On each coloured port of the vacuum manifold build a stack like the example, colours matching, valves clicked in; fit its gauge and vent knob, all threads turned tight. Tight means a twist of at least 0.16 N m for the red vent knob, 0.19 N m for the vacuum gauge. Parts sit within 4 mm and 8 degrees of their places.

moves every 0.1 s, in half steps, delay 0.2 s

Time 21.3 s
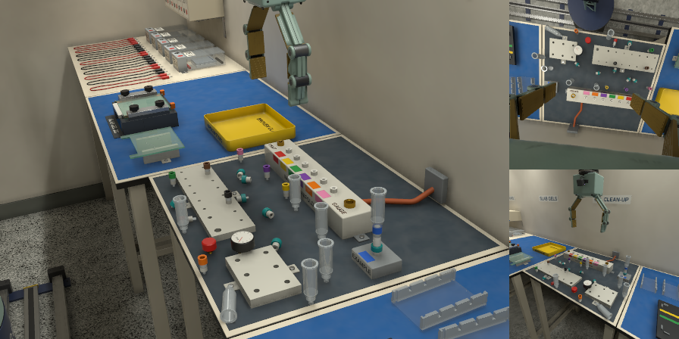C526 R505583503500600500462500593176e429423453

hold
B500502500
B500509500
B500518500
B500527500
B500535500
B500543499
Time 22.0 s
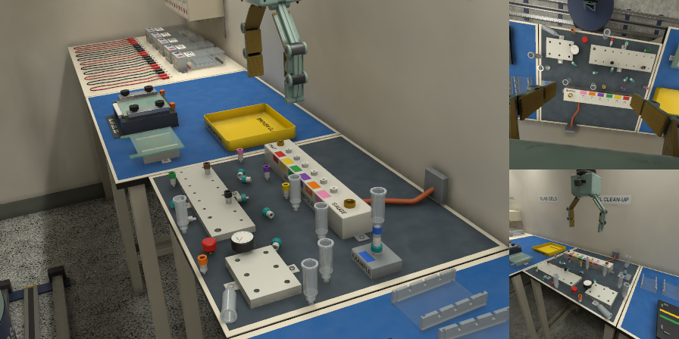C526 R503583507500600500462500593176e427423456

B500550499
B500555499
B500559500
B500562500
B500564499
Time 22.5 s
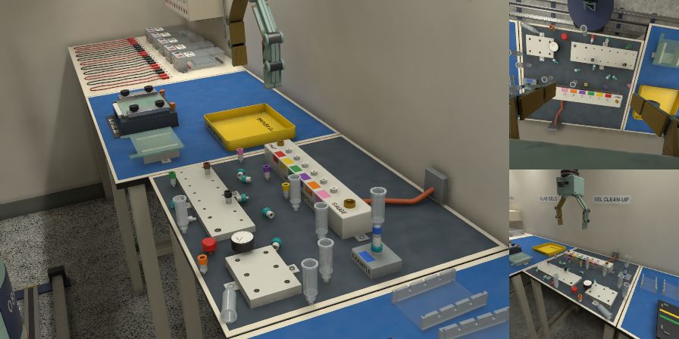C526 R493583531500600500463500593176e418423478

B500565499
B500564499
B500562500
B500559500
B500555499
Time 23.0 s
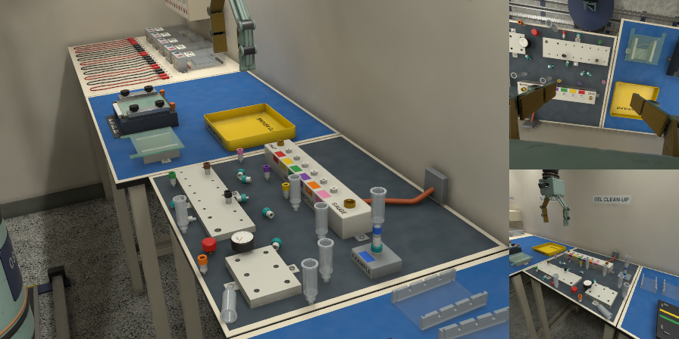C526 R479583567500600500463500593176e403423517

B500550499
B500543499
B500536500
B500528500
B500519500
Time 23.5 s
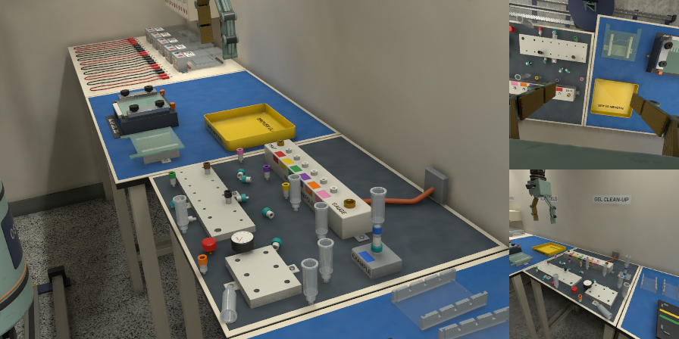C526 R470583589500600500463500593176e394423538

B500511500
hold
hold
hold
hold
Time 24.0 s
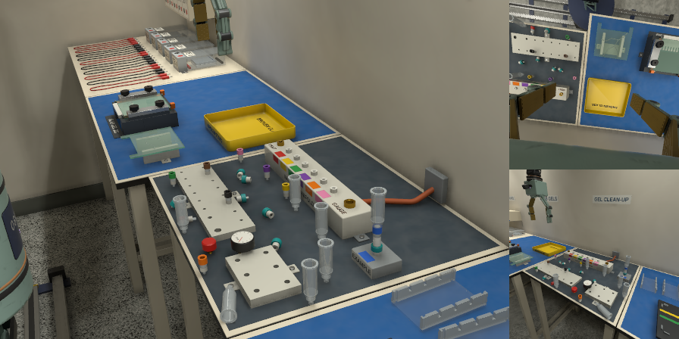C526 R467583596500600500463500593176e391423547

hold
R500502500
R500512500e500512500
R500524500e500526500
R500536500e500536500
R500546500e502542502
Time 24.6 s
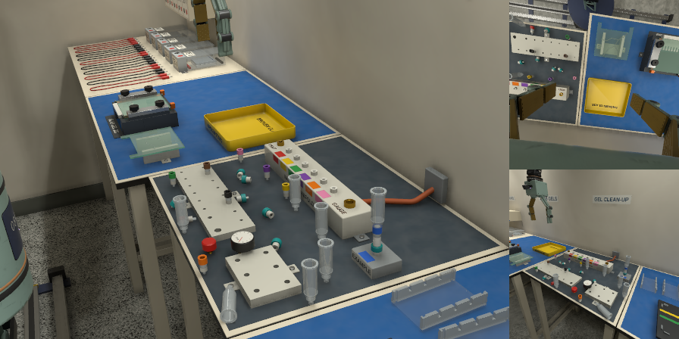C526 R467585596500600500463500593176e391426546

R500552500e504544502
R500546500e502542502
R500538500e500540500
R500538500e498540500
R500540500e498540500
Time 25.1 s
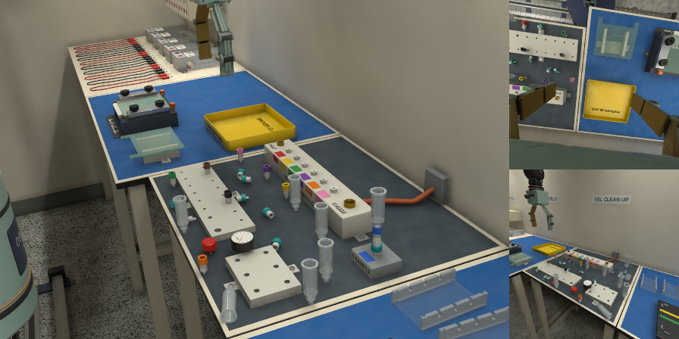C526 R467597596500600500463500593176e392436547

R500540500e500540500
R500538500e500540500
R500542500e500540500
R500540500e500540500
R502538500e498540500
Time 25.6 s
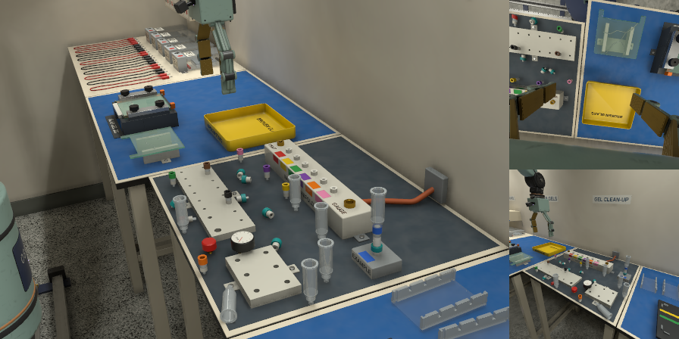C526 R467609596500600500463500593176e392449547

R500538500e498540500
R500534500e496538498
R500524500e492534495
R500512500
hold
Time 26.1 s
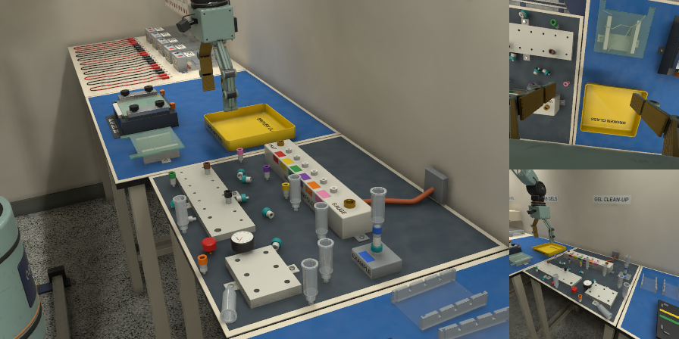C526 R468619596500600500463500593176e391459546

R500500500
hold
hold
R494504483500502500460
R488508461500502500460
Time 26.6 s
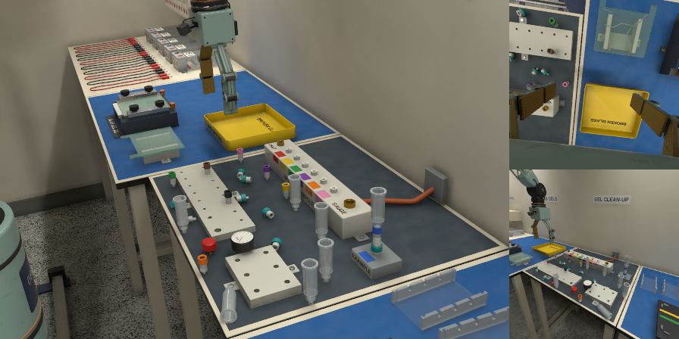C526 R468620596500600500463500593176e391460546

R482512436500504500460
R476516415500506500460
R470518397500510500460
R467518384498512500460
R468522380498514500460
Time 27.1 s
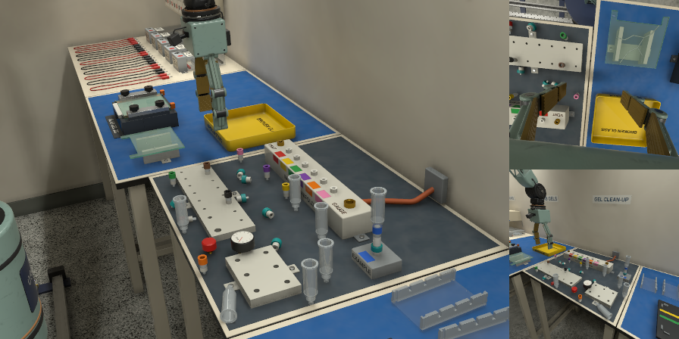C526 R463623580500600501467499594130e388457540

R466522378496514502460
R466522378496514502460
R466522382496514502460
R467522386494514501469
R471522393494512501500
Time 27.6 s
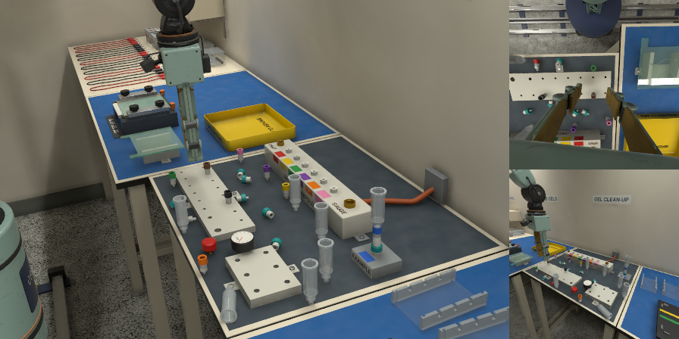C526 R453629547500600503479498598058e383452524

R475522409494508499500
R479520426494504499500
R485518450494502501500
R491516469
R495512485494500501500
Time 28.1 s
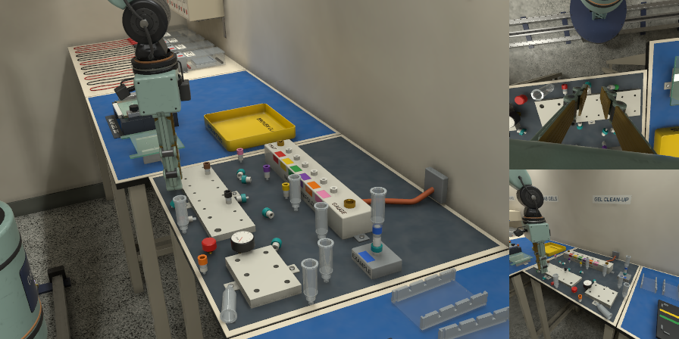C526 R446634522501600503488497599034e381451513

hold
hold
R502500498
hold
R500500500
